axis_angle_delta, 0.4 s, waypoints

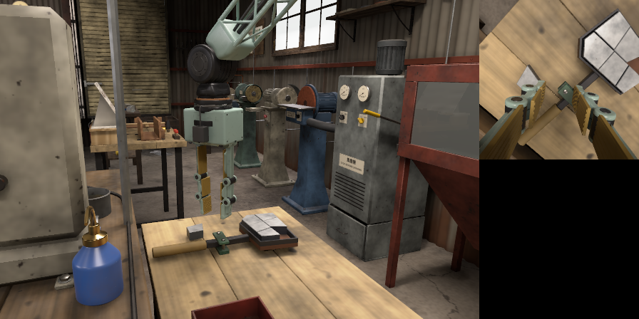R 836 510 98, -1 -1 -100, -79 -62 1, 48. Base. Camera 51 735 413, 91 -33 -23, -34 -94 1

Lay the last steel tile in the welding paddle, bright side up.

position: 4.4 5.3 -1.8; rotation: 0.01 -0.03 -1.00 28.4; gripper: 4.7
base: 0.0 0.0 0.0
